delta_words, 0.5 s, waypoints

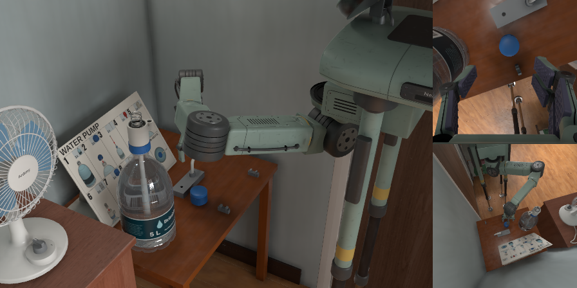R -80 915 1314, 0 100 -1, 80 0 60, 80. Base. Camera 1124, -1 56 83, 100 1 0

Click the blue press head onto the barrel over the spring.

R right 8 down 148 away 8 tipaway 1 ccw 7 B500500500
